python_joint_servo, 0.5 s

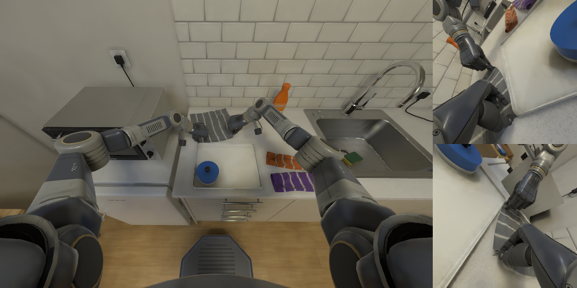R joints 14 68 -70 29 100 -62 -94, 667 -98 937, 24 0 -97, 1 100 0, 0, tips 15 41 125, 16 56 127, 7 45 63, -10 43 56, -22 42 51. L joints 26 73 -101 54 111 -40 -68, 622 81 925, 22 4 -98, -21 98 0, 11, tips 14 -28 125, 15 -64 126, 7 -43 75, -10 -40 66, -21 -39 60. Torso joints 685. Base. Head 0 52. Camera 110 0 1540, 62 0 -78, 0 -100 0
right.servo_j([0.252, 1.187, -1.229, 0.508, 1.745, -1.086, -1.636])
right.gripper.move(0.000)
right.move_thumb(0.015, 0.041, 0.125)
right.move_index(0.016, 0.056, 0.127)
right.move_middle(0.007, 0.045, 0.063)
right.move_ring(-0.010, 0.043, 0.056)
right.move_little(-0.022, 0.042, 0.051)
left.servo_j([0.448, 1.281, -1.760, 0.949, 1.943, -0.705, -1.181])
left.gripper.move(0.011)
left.move_thumb(0.014, -0.028, 0.125)
left.move_index(0.015, -0.064, 0.126)
left.move_middle(0.007, -0.043, 0.075)
left.move_ring(-0.010, -0.040, 0.066)
left.move_little(-0.021, -0.039, 0.060)
torso.move(0.685)
base.move(0.000, 0.000, 0.000)
head.move(-0.001, 0.900)

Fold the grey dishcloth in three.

right.servo_j([0.251, 1.188, -1.228, 0.506, 1.745, -1.087, -1.636])
right.move_thumb(0.015, 0.055, 0.122)
right.move_index(0.019, 0.040, 0.121)
right.move_ring(-0.010, 0.044, 0.055)
right.move_little(-0.021, 0.041, 0.051)
left.servo_j([0.437, 1.275, -1.759, 0.939, 1.941, -0.703, -1.181])
left.gripper.move(0.000)
left.move_thumb(0.015, -0.038, 0.125)
left.move_index(0.016, -0.054, 0.126)
